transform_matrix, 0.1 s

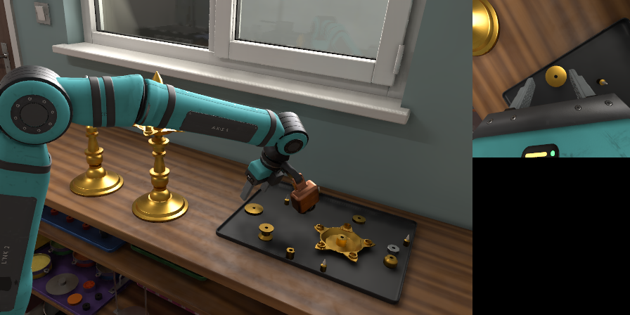R 487 -529 73, 26 31 -91, 76 -65 -1, 68. Base. Camera -474 -572 622, 90 9 -42, 13 -99 6
matrix: 0.595 0.760 0.262 0.487 0.692 -0.650 0.314 -0.529 0.408 -0.005 -0.913 0.073; gripper: 0.068
base: 0.000 0.000 0.000

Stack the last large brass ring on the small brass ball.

matrix: 0.587 0.766 0.263 0.492 0.700 -0.643 0.310 -0.535 0.407 0.002 -0.914 0.052
